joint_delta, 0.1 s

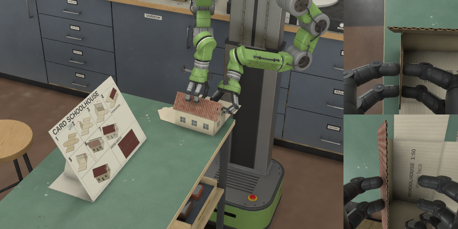R joints -22 -40 78 81 124 133 -29, 428 -89 950, 26 -2 -97, -97 1 -26, 45, tips 18 -31 131, 18 30 130, -18 30 130, -18 -31 131. L joints -43 -45 52 102 128 91 -79, 415 21 911, 65 -5 -76, -7 -100 1, 0, tips 18 7 125, 18 -8 124, -18 -8 128, -18 7 127. Torso joints 733. Base. Camera 2222 607 2148, -76 -34 -55, -41 91 0

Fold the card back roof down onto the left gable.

R496493493510503495506501t500500500i500500500m500500500r500502500 L501504492494504491509500t500493494i500512494m500524482r500477481 B500500500
